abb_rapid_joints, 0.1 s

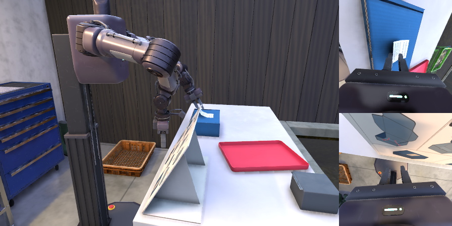R joints 79 34 -117 117 -61 -22 -12, 311 -106 890, 0 3 -100, 3 -100 -3, 28. L joints 79 68 -111 104 -30 -21 14, 529 307 930, 49 -9 -86, 85 -16 50, 16. Torso joints 850. Base. Camera 366 -1028 1342, -3 95 -31, 100 2 -2
T_ROB_R: MoveAbsJ [79.5,33.8,-117.4,117.4,-61.4,-22.3,-12.3], vmax, fine, tool0;
T_ROB_R: g_MoveTo 27.9;
T_ROB_L: MoveAbsJ [79.1,68.3,-111.4,103.5,-30.1,-20.8,13.8], vmax, fine, tool0;
T_ROB_L: g_MoveTo 16.1;
Set_torso [850.4];
Set_base [0.0,0.0,0.0];

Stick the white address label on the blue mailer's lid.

T_ROB_R: g_MoveTo 28.5;
T_ROB_L: MoveAbsJ [79.5,67.6,-111.1,103.0,-32.0,-20.3,14.8], vmax, fine, tool0;
Set_base [-0.1,0.1,0.0];
